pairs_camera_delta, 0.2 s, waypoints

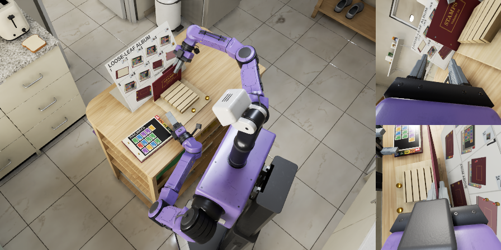R -68 -291 1686, -48 80 37, -74 -59 32, 8. L -88 -40 1584, -55 -76 35, 15 32 93, 53. Base. Camera 1453, 3 -50 -87

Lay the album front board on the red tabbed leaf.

R: position x=+0 y=-8 z=-15 grip=-8 | L: position x=+4 y=+3 z=-15 rotation rx=+2.6 ry=-2.6 rz=+2.7 grip=-23 | base forward=+0 left=+0 turn_left=+0.0
